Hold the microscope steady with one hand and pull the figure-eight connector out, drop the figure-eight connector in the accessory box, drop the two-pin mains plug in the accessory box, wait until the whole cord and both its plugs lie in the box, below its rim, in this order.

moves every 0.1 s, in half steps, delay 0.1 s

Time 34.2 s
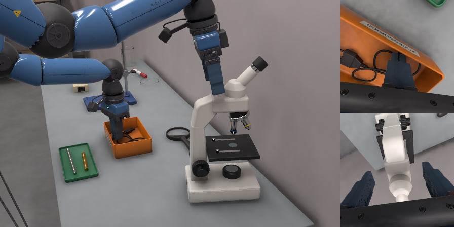C524 R523582467520598501493500600088e445538423 L451652537500600500442500582002e385571498

L500500500500548500526
L500498500500530500500
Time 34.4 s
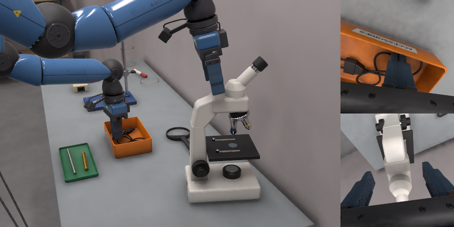C524 R523582467520598501493500600088e445538423 L451652538500600500455500589002e385571498

hold
hold
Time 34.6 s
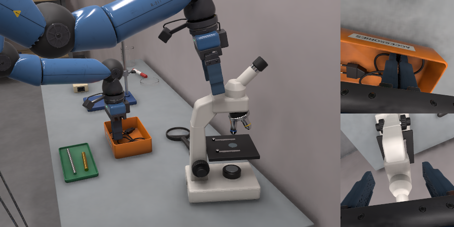C524 R523582467520598501493500600088e445538423 L451652538500600500463500593014e385571498

L498500499
hold
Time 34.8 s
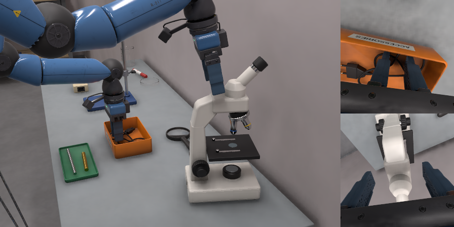C524 R523582467520598501493500600088e445538423 L451652537500600500463500593028e385571498

L500494500
L500470500
L498444499500500500540
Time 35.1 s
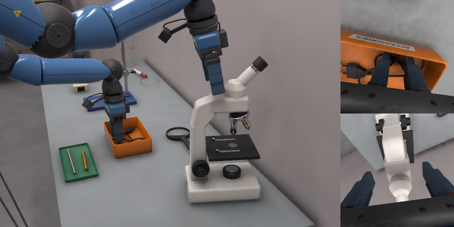C524 R523582467520598501493500600088e445538423 L451652537500600500463500593028e385571498

L500422490500500500540
L505412478500500500540
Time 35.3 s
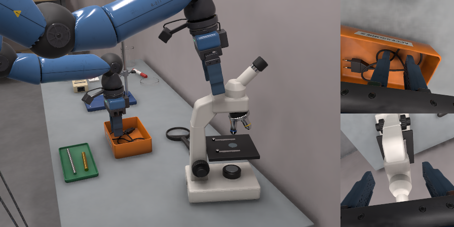C524 R523582467520598501493500600088e445538423 L451646537500600500463500593028e383571497

L510416459500500500540
L512426440499500502532
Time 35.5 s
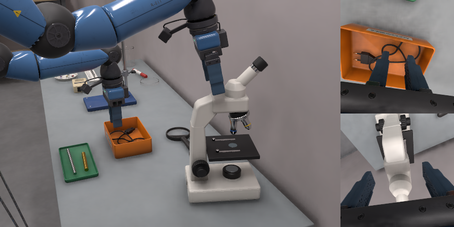C524 R523582467520598501493500600088e445538423 L451634534500600501463500593045e380571496

L513436439
L513444446
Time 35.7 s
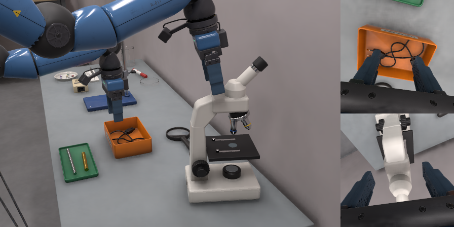C524 R523582467520598501493500600088e445538423 L452628529500600500463500593067e380571495

L510456456
L505468468
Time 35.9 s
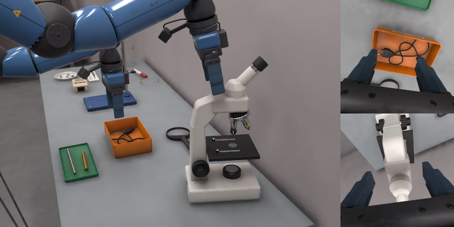C524 R523582467520598501493500600088e445538423 L454621523500600500463500593070e380571495

L504484483
hold
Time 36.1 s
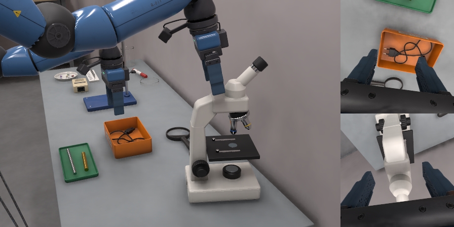C524 R523582467520598501493500600088e445538423 L454618519500600500463500593070e380571494

L500500500
hold
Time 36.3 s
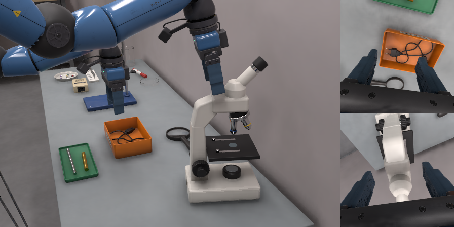C524 R523582467520598501493500600088e445538423 L455617519500600500463500593070e380571494

R496498499
R475488493
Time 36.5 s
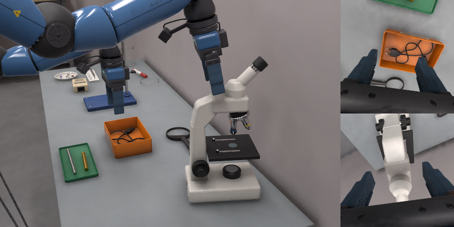C524 R523582467520598501493500600088e445538423 L455617519499600500463500593070e380571494

R451476484
R434466480 L498498499
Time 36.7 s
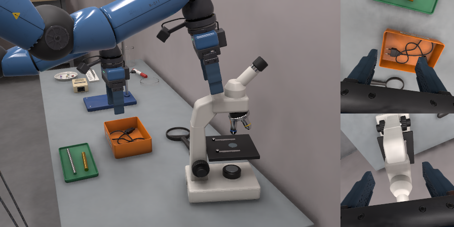C524 R521581466520598502493500600088e443540423 L455617519499600500463500593070e380571494

R426464477
R432468479
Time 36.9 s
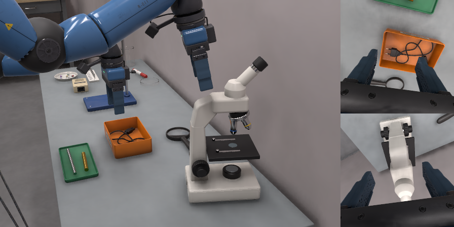C524 R512576463520598502492500600088e436548420 L455617519499600500463500593070e380571494

R447474483
R471486492
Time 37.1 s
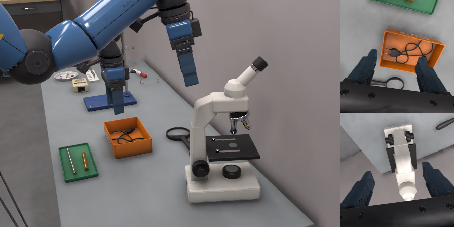C524 R505573461521598502492500600088e433550419 L454617519500600500463500593070e380571494

hold
R500500500
